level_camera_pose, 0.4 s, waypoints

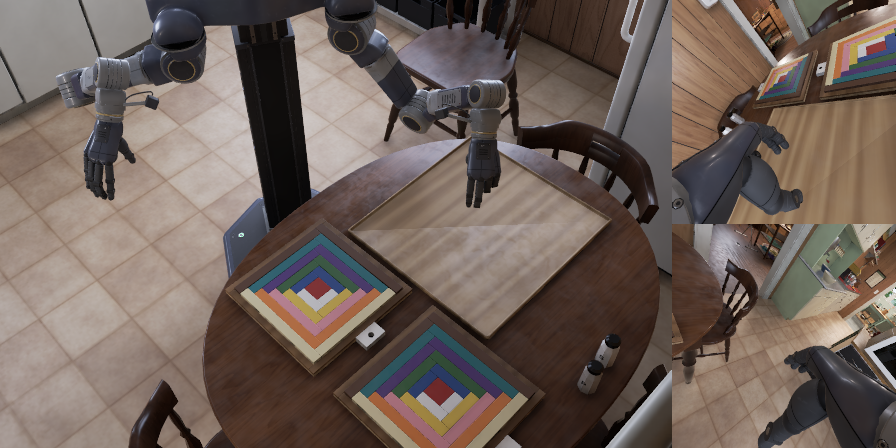R -555 1170 1153, 0 100 0, -28 0 -96, 96, tips 15 -12 123, 21 106 124, 4 106 125, -13 107 122, -28 104 102. L 269 1290 1182, -1 100 -2, 9 2 100, 60, tips 15 -9 124, 24 -84 125, 6 -84 125, -10 -40 66, -21 -39 59. Base. Camera 1434, -4 76 65, 100 5 0
R361792538500600500472500404096t500500500i500500500m500500500r500500500l500500500 L567823545499600498509502600060t500500500i500500500m500500500r500500500l500500500 B500500500

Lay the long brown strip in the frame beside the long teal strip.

L574823548501600500503500600060r500500499l500500499
